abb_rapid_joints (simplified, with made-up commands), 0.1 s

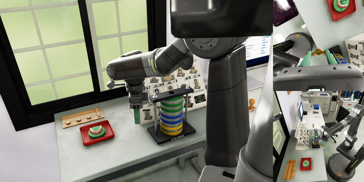R joints -74 22 88 0 70 -48, 241 407 191, 0 1 -100, 85 53 1, 49. Torso joints 366. Camera -347 26 684, 74 47 -48, 51 -86 -7
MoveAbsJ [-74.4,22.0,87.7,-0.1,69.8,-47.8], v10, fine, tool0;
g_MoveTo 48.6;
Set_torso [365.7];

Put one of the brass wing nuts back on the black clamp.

MoveAbsJ [-72.7,20.0,81.7,-0.1,78.2,-64.6], v400, fine, tool0;
g_MoveTo 29.8;
